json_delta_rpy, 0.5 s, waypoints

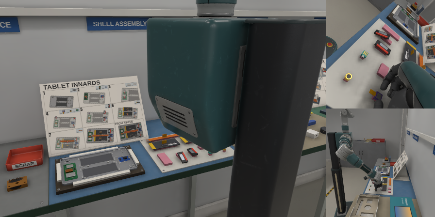R 348 -395 12, -1 0 -100, 25 97 0, 10, tips 18 29 107, 18 64 108, 6 43 74, -10 40 66, -22 39 60. Base. Camera -290 382 530, 74 -57 -35, -61 -79 0

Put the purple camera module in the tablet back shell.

{"arm": {"position": {"x": -0.3, "y": -0.1, "z": -2.8}, "rotation": {"roll": 0.1, "pitch": -0.5, "yaw": 0.0}, "grip": 0.05, "thumb": {"thumb_x": 0.0, "thumb_y": 4.0, "thumb_z": 0.0}, "index": {"index_x": 0.0, "index_y": -4.0, "index_z": 0.0}, "middle": {"middle_x": 0.0, "middle_y": 0.0, "middle_z": 0.1}, "ring": {"ring_x": -0.1, "ring_y": -0.3, "ring_z": -0.9}, "little": {"little_x": 0.3, "little_y": -0.7, "little_z": -0.7}}, "base": {"forward": -0.2, "left": -0.1, "turn_left": 0.0}}
